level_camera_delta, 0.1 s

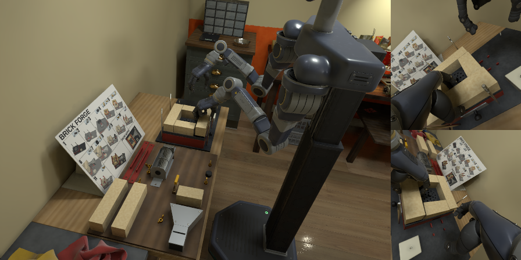R 70 638 1245, 0 100 0, -88 0 -48, 64, tips 15 7 124, 23 86 126, 6 86 126, -10 40 66, -21 39 60. L 101 710 1068, 2 100 1, 98 -2 -20, 43, tips 15 -18 124, 24 -76 125, 6 -76 125, -10 -43 56, -22 -41 51. Base. Camera 832, 5 59 80, 100 -8 0

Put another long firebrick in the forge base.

R500500500500500500499t500499500i500500500m500500500r500500500l500500500 L494503501500500500485t505454481i497525493m499525491r500500500l501501501 B500500500
